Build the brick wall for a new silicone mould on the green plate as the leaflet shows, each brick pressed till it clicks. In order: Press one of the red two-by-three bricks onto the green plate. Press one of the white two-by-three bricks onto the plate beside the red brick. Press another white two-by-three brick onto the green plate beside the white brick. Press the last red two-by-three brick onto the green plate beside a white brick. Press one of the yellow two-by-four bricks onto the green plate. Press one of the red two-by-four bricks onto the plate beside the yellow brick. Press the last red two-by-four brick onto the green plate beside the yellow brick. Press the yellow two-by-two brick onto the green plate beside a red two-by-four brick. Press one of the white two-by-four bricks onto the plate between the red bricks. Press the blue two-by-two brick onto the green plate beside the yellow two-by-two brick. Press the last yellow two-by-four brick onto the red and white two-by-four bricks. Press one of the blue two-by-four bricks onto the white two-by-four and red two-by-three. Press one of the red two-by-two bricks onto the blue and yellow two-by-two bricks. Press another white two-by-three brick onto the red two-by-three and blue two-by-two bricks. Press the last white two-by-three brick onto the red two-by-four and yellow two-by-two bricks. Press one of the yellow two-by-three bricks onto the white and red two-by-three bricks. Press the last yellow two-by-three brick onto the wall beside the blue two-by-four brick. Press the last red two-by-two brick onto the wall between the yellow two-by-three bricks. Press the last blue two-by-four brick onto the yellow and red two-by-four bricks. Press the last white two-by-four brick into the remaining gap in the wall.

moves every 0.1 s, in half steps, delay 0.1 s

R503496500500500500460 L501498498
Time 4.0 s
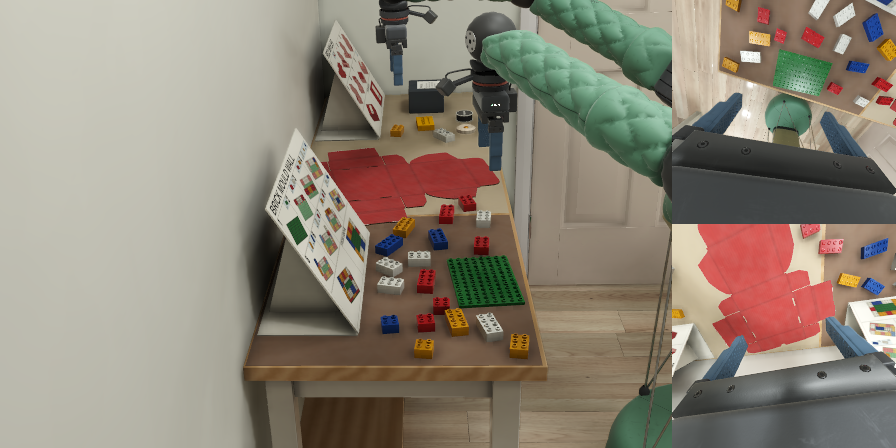C526 R524647756500600500502500400110e619612838 L558647622500600500498500600110e614611510

R507504495500504500460 L503498492
R513514490500512500460 L506498487
R529534480500528500460 L507498472
R546552468500546500460 L508496455
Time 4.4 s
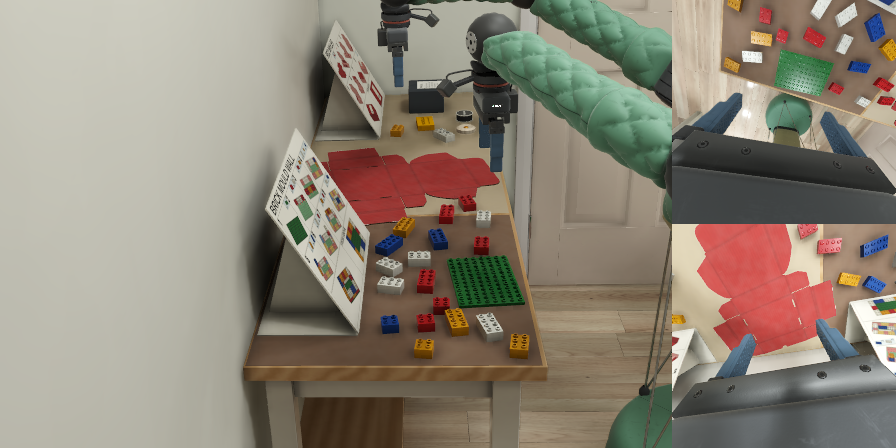C526 R527651755500600500492500400067e619613839 L559647619500600500498500600110e616612508

R557570461500560500476e502514507 L510496439
R560584456500564500500e501516506 L511498425
R562598454500566500500e496522505 L513498413e553528455
R560606456500566500500e490526503 L515498404e562530454
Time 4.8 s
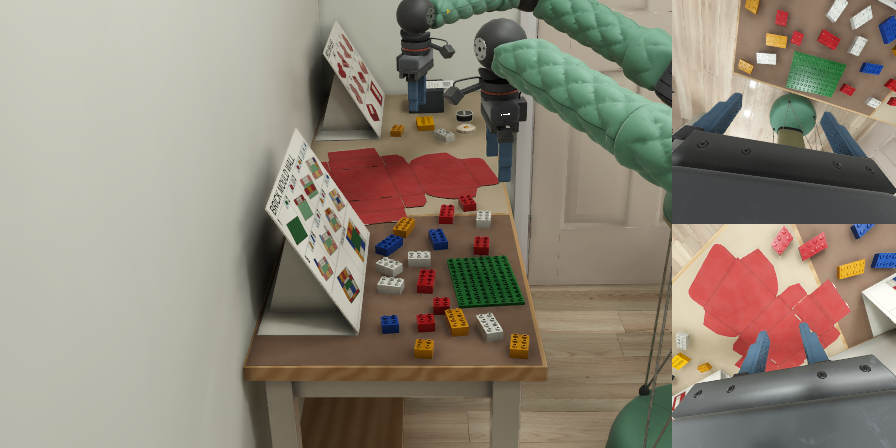C526 R539669746500600500449500414043e621617842 L561647604500600500499500600110e626617499

R560608456500564500500e487526500 L515498397e566534453
R562612457500566500500e482530496 L515498387e573540450
R560606456499566502500e479528494 L516496383e574540454
R562602457497566500500e475526490 L519496380e578540460
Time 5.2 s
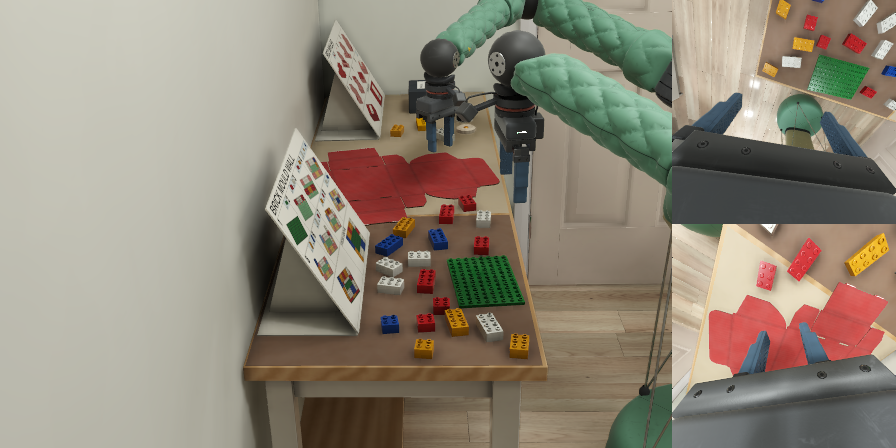C526 R551692737500600501415500447043e620622842 L564647581500600500499500600110e643625488

R557592461498560499500 L519498377e575544463
R548576469500550500500 L517498378e570540469
R533556478500536500500 L518498381e565536475
R520538488500520500500 L517496386e563534479
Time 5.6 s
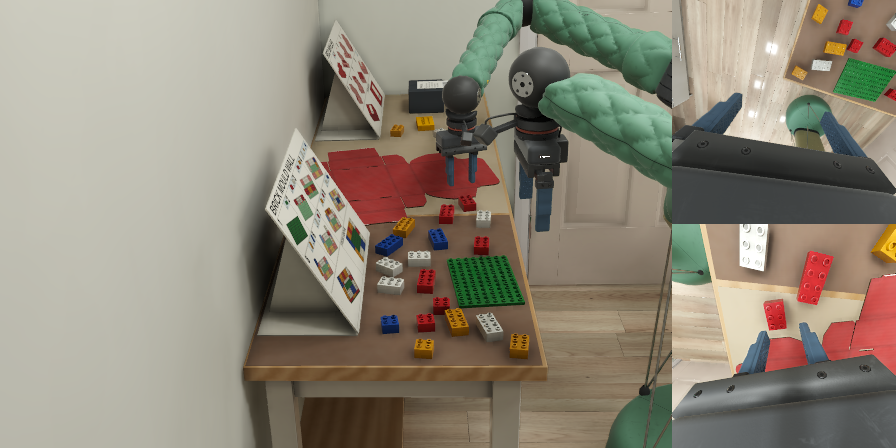C526 R561709730500600501402500481043e615626840 L567647555500600501499499600110e661634481

R508520496500508500500 L516496390e554532484
L515496394e548526487
L515496404
L513496416
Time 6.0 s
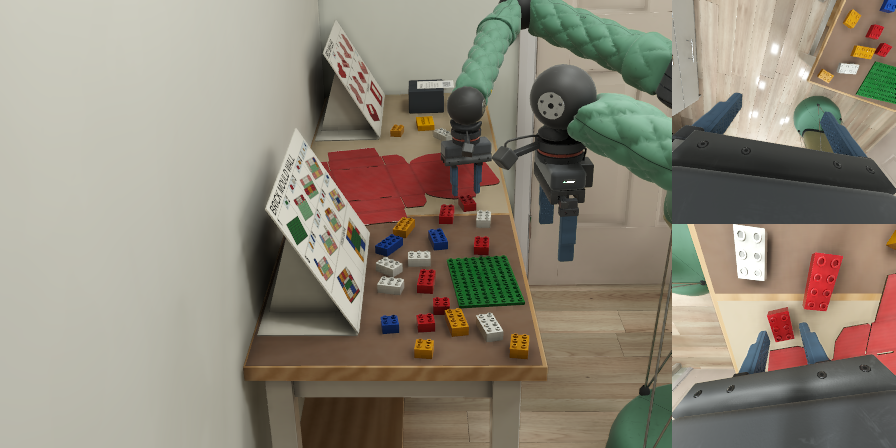C526 R562712729500600501401500485043e614627840 L570647532500600501499499600110e673640478

L512496427
L510496439
L508496458
L507496472
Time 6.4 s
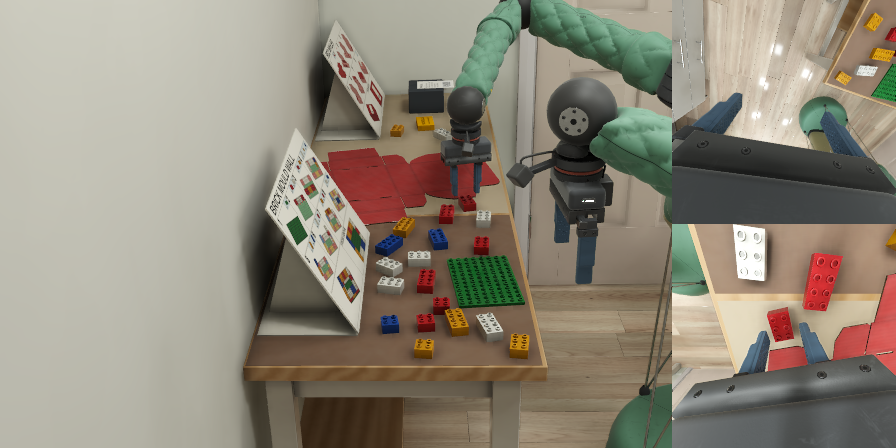C526 R562712729500600501401500485043e614627840 L572647519500600500499500600110e679644476

R503498502 L504496485
hold
hold
hold
hold
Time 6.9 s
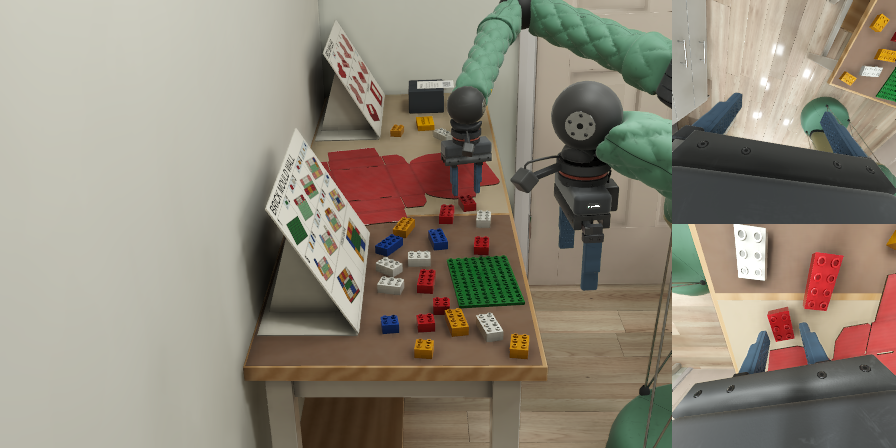C526 R562712729500600501401500485043e614627840 L572647516500600500498500600110e680644476

hold
R502496504 L503494505
hold
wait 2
R506508502497502500500
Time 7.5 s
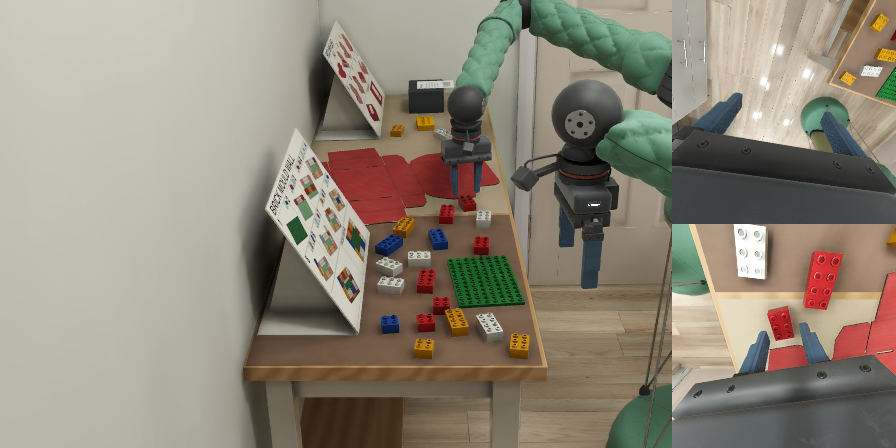C526 R562712729500600501401500485043e615627840 L573647517500600500499500600110e680644476

R509518502
R508524503
R504524501
R502522501
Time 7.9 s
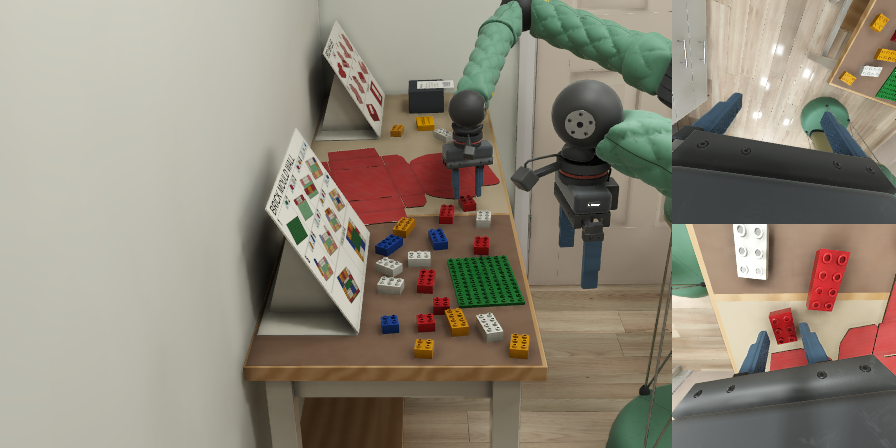C526 R563716730500600499401500486043e615630841 L573647517500600500498500600110e680644476

R502516501
R502508501
hold
hold
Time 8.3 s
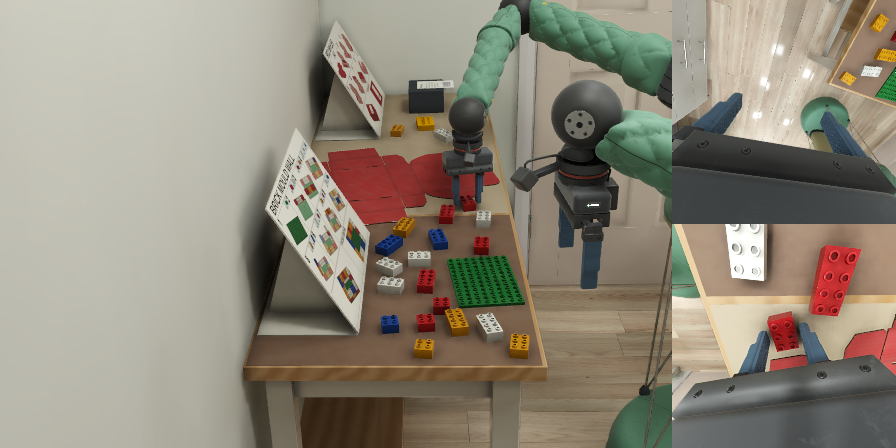C526 R563719729500600500401500486043e614631841 L573647517500600500498500600110e680644476

hold
R503498502500500500460
R502498501500500500460
R502498501500500500460
hold
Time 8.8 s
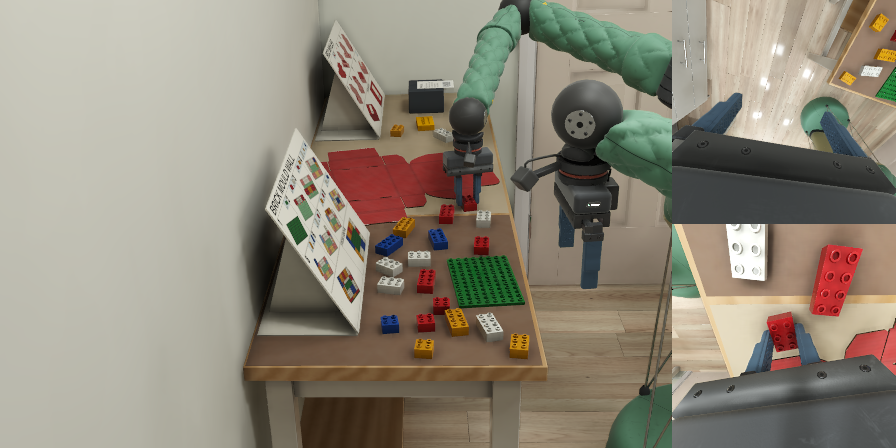C526 R563719729500600500401500486030e614631840 L573647517500600500498500600110e680644476

R501488496
R496472482
R490460454500502500500e457470461
R484456424500504500500e431466435
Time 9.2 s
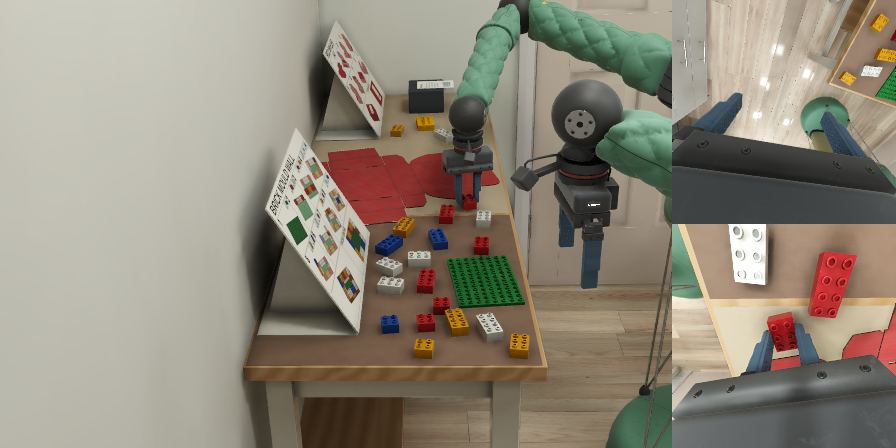C526 R562716726500600500401500486030e610628837 L573647517500600500498500600110e680644476

R478464399500506500500e413468416
R479482389499506502500e409476405
R475494386499506502500e409488399
R477498387499506502500e414492396
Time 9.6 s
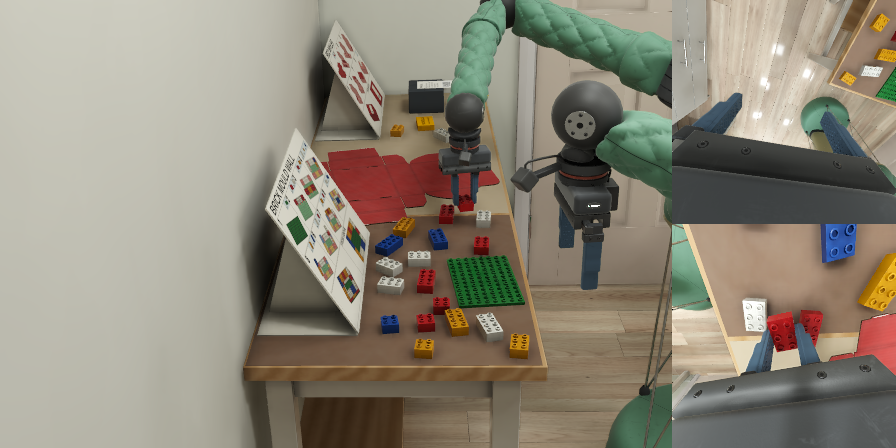C526 R558710705500600500401500490030e593622818 L572647516500600500498500600110e680644476

R477498387497506500500e421494394
R478496386499506502500e426496390
R479496389500506500500e432500390
R477498387e437502389 L503494502
